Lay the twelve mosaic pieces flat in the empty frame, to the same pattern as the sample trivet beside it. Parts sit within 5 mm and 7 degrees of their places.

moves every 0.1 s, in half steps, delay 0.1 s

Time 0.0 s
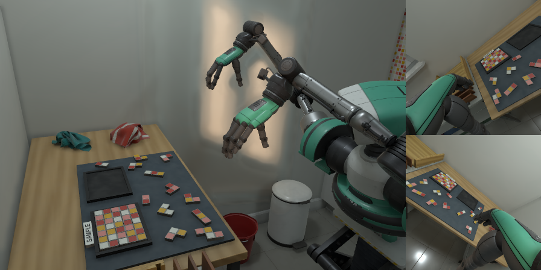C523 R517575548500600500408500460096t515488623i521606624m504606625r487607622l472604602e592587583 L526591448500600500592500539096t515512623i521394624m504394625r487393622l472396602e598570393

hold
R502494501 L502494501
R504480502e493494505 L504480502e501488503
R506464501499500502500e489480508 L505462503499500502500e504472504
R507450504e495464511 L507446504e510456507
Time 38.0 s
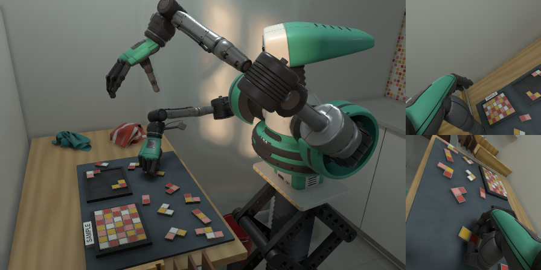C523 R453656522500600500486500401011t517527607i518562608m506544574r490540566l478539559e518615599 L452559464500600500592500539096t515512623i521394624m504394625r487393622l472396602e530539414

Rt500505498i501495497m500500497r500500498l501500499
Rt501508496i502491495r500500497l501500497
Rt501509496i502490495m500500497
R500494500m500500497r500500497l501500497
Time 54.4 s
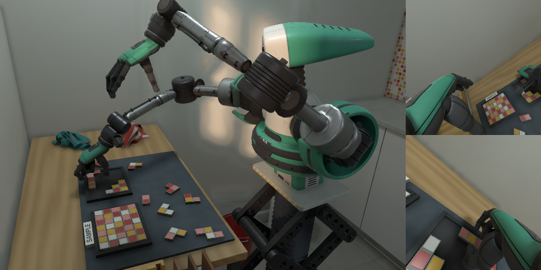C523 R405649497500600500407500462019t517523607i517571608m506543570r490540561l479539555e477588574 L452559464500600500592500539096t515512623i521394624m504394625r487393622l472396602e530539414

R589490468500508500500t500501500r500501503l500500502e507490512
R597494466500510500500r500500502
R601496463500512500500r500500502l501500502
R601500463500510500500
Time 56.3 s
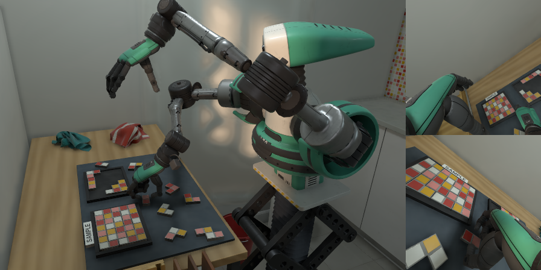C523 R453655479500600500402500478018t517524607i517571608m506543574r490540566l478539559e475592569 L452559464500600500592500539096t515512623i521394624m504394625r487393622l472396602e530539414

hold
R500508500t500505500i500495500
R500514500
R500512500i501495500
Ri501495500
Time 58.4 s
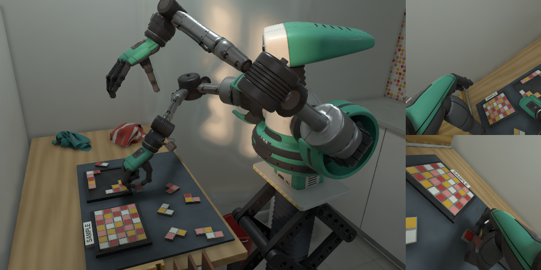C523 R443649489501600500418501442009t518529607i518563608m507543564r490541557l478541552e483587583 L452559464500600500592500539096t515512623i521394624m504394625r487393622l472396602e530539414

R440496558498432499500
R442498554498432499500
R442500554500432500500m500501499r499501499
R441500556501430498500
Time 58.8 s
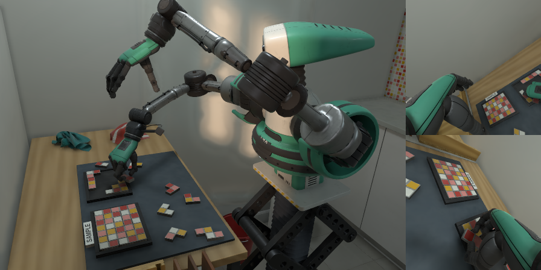C523 R431648500502600499453500412010t518529607i518563608m507544563r490542556l478542551e488586589 L452559464500600500592500539096t515512623i521394624m504394625r487393622l472396602e530539414

R440500558501428498500e470504465
R436500562498422499500
R433502563498420499500
R440506558498426499500
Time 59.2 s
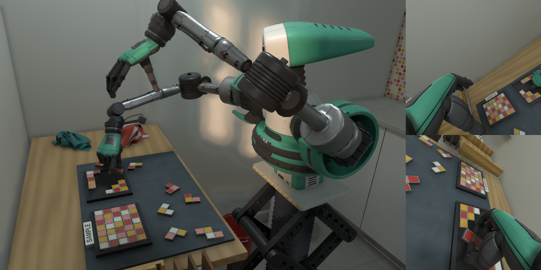C523 R418648513502600500501500400010t518529607i518563608m507545563r490542556l478542551e483587583 L452559464500600500592500539096t515512623i521394624m504394625r487393622l472396602e530539414

R453508546500440500500
R468510533500456500500
R478510522502472501500
R489506513502486501500
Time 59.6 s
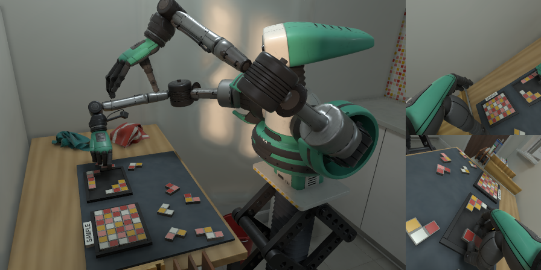C523 R410650521502600499538499408010t518529607i518563608m507545563r490542556l478542551e474590568 L452559464500600500592500539096t515512623i521394624m504394625r487393622l472396602e530539414

hold
hold
R500498500502500501500
hold
R501502498
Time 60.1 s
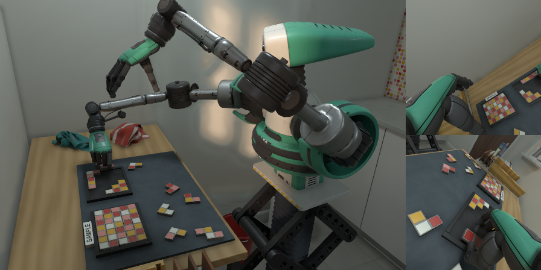C523 R409651522501600500542500409010t518529607i518563608m507545563r490542556l478542551e473591564 L452559464500600500592500539096t515512623i521394624m504394625r487393622l472396602e530539414

R502506496t499510495i502490496r500501500
R502508496
R501508498
R500508500
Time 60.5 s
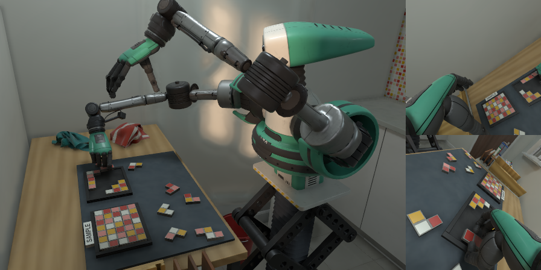C523 R409652522501600501542500409010t516529607i518563609m507545563r490543556l478542551e473591563 L452559464500600500592500539096t515512623i521394624m504394625r487393622l472396602e530539414

R500508500
R500508500
R497510501
R497508501
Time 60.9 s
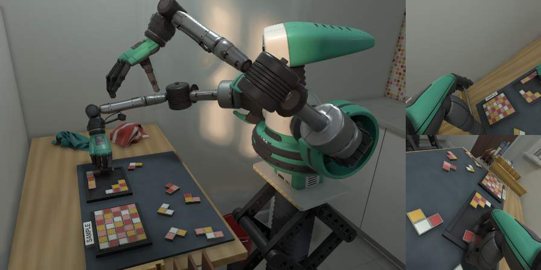C523 R409653522501600501542500409010t516529607i518563609m507545563r490543556l478542551e473592563 L452559464500600500592500539096t515512623i521394624m504394625r487393622l472396602e530539414

R502498501
hold
hold
R500500500
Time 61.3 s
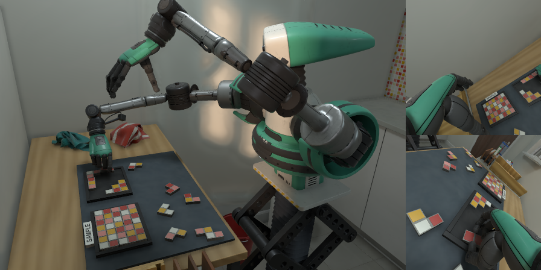C523 R409653522501600501542500409010t516529607i518563609m507545563r490543556l478542551e473592563 L452559464500600500592500539096t515512623i521394624m504394625r487393622l472396602e530539414

hold
hold
R500494500
R500488500
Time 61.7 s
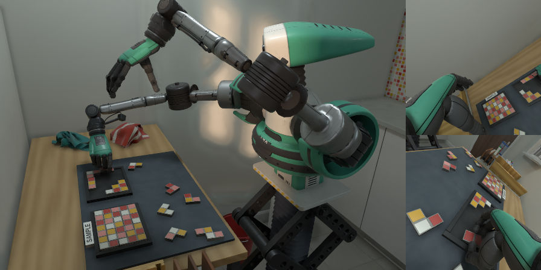C523 R409653522501600501542500409010t516529607i518563609m507545563r490543556l478542551e473592563 L452559464500600500592500539096t515512623i521394624m504394625r487393622l472396602e530539414

R500484500
R502486501
R503490499t502509495i502489494
hold
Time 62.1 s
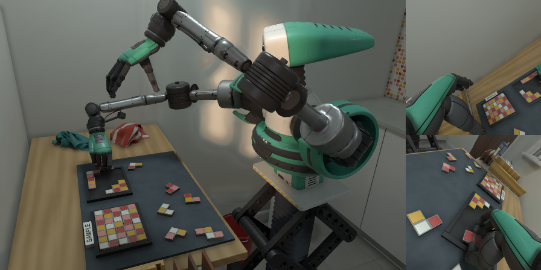C523 R409651522501600501542500409010t516529607i518563609m507545563r490543556l478542551e473591563 L452559464500600500592500539096t515512623i521394624m504394625r487393622l472396602e530539414

R500498500
hold
hold
R500500500502506496500
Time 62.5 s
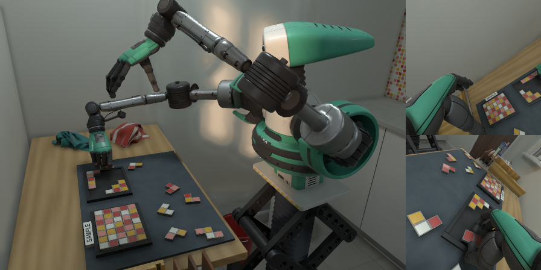C523 R409651522501600501542500409010t517529607i519563609m507545563r490543556l478542551e473591564 L452559464500600500592500539096t515512623i521394624m504394625r487393622l472396602e530539414

R498500499505514489500
R497500501508520484500
R497498501507522481500
R499500502505518485500
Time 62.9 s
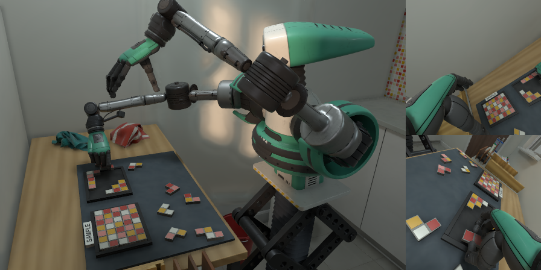C523 R409651522508600503535500406010t517529607i519563609m507545563r490543556l478542551e472591561 L452559464500600500592500539096t515512623i521394624m504394625r487393622l472396602e530539414

R499506502504510493500
R500510500
R500512500
R500510500
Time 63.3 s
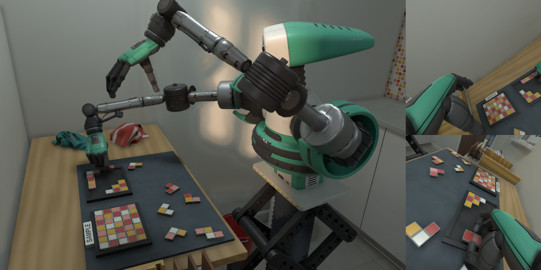C523 R409652522515599505527501404010t517529607i519563609m507545563r490543556l478542551e471592558 L452559464500600500592500539096t515512623i521394624m504394625r487393622l472396602e530539414

R499512502
R497508501
hold
R500500500
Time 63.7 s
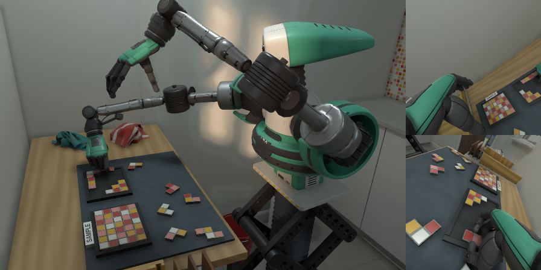C523 R408654523515599505527501404010t517529607i519563609m507545563r490543556l478542551e471593556 L452559464500600500592500539096t515512623i521394624m504394625r487393622l472396602e530539414

hold
hold
R500492500
R500484500
